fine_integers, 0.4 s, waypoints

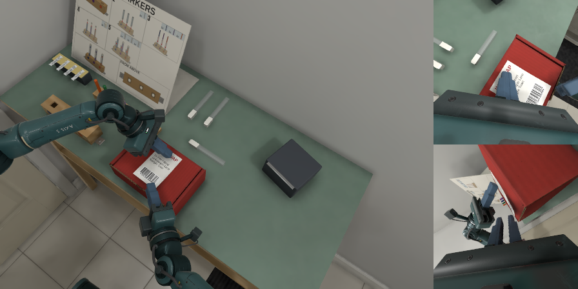R 494 44 107, 56 80 -20, -34 1 -94, 12. L 605 84 92, 19 -55 -81, -95 -32 -1, 0. Base. Camera 336 -211 869, 42 23 -88, 57 -82 6
49418,4419,10723,-15950,7753,-2336,1232,60476,8414,9173,21865,-15825,7124,0,0,0,0

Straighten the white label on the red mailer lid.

48988,3671,10876,-15965,7754,-2307,1232,60483,8402,8683,21902,-15828,7019,0,11,-4,1
